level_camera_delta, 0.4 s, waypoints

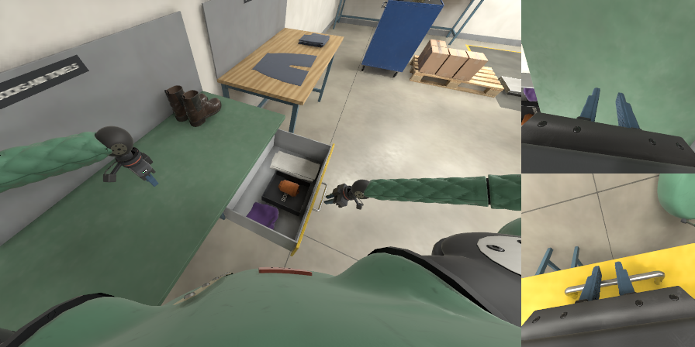R 364 850 436, -42 88 21, -44 0 -90, 26. L -426 566 373, 0 100 0, -83 0 56, 30. Base. Head -8 54. Camera 918, 0 81 58, 100 0 0

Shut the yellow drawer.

R491507504500500500500 L499500500500500500500 B500500500
